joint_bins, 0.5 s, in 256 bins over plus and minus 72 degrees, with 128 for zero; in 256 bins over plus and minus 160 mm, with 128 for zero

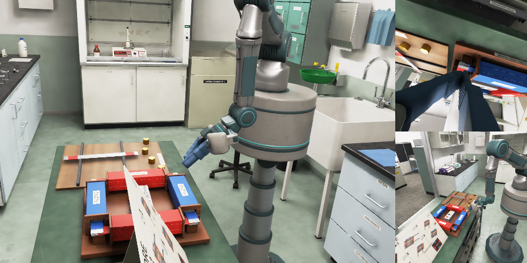R joints -73 57 128 47 -52 6, 308 423 984, 68 29 -67, -38 92 0, 0. Torso joints 415. Base. Camera 172 1477 1492, 9 -93 -35, -99 -12 6

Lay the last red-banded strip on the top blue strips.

145 126 129 112 127 126 96 128 128 128 128
